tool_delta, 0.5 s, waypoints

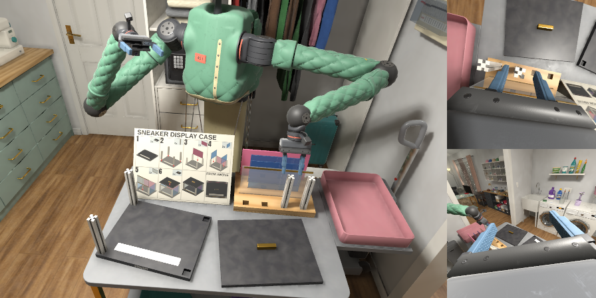R -262 364 1061, 58 7 -81, -79 -20 -58, 110. L 299 724 857, -3 91 -42, -100 0 6, 52. Base. Camera 1767, 3 59 80, 100 -5 0

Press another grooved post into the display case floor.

R500500500 L483500558500499500500 B500500500
